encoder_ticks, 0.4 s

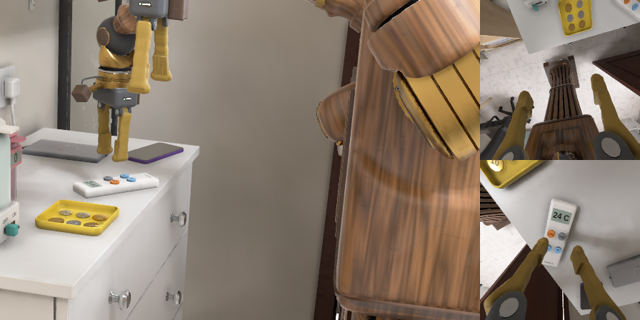R joints 116 0 -23 70 28 -50 -78, 567 -357 77, 0 0 -100, 75 -66 0, 41. L joints 142 -12 48 80 -23 -66 55, 424 -76 268, 0 1 -100, 0 -100 -1, 100. Torso joints 477. Camera 146 930 448, 13 -95 -27, -98 -16 8
3369,2050,1786,2847,2364,1478,1163,41,3664,1907,2590,2959,1788,1294,2675,100,477

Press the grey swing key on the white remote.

3502,2031,1773,2944,2338,1438,1155,100,3663,1907,2590,2958,1788,1294,2674,100,477
